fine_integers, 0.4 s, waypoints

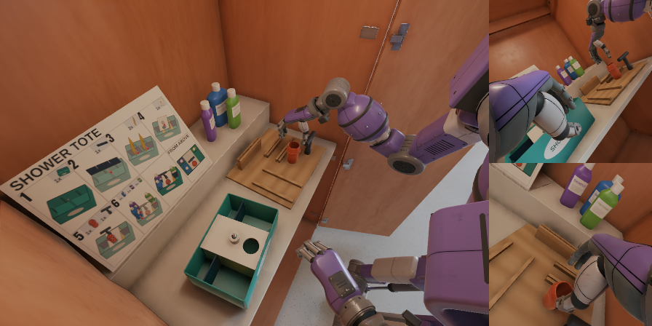R 456 -252 140, 0 3 -100, 100 1 0, 62, tips 15 8 125, 21 85 125, 4 86 125, -13 86 122. L 248 110 127, 48 -34 -81, -66 47 -59, 26, tips 15 -27 124, 21 -68 125, 4 -67 125, -13 -67 122. Base. Camera 257 346 697, 39 -55 -74, -86 -51 -7
45558,-25219,14009,-22014,-22138,-282,6184,1487,831,12451,2131,8479,12511,428,8551,12509,-1260,8565,12171,24762,11034,12717,-12619,24392,-7884,2584,1502,-2666,12434,2078,-6769,12512,417,-6730,12500,-1293,-6749,12163,0,0,0

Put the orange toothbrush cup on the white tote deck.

45175,-26347,14001,-22210,-22140,-69,6202,1492,848,12448,2135,8498,12511,431,8569,12512,-1255,8540,12166,24770,11045,12712,-12625,24390,-7880,2607,1510,-2644,12437,2076,-6774,12510,418,-6762,12498,-1292,-6753,12160,-12,-24,1
